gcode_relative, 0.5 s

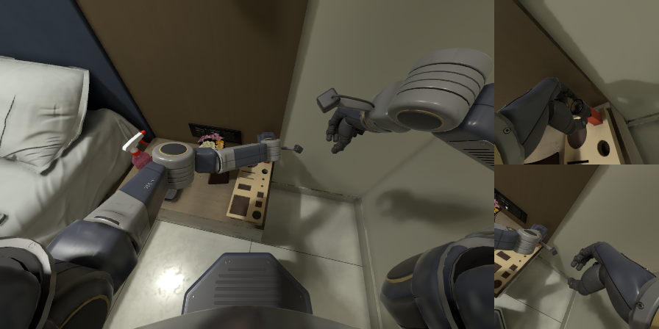R 403 -215 430, 0 0 -100, 99 -14 0, 23, tips 15 28 124, 24 66 125, 7 66 125, -10 40 66, -22 40 59. L 638 -99 127, 21 0 -98, -98 4 -21, 26, tips 17 -19 124, 14 -74 125, 6 -45 67, -10 -42 60, -21 -41 54. Base. Head 0 54. Camera 106 -1 757, 58 0 -82, 0 -100 0

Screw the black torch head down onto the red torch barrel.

T2 G91 G1 X0.0 Y0.0 Z0.0 A0.0 B0.0 C0.0 S2.9
T2 M100 (thumb) -3.7 -24.0 -5.1
T2 M100 (index) 4.0 24.3 -5.1
T2 M100 (ring) 0.1 0.0 2.0
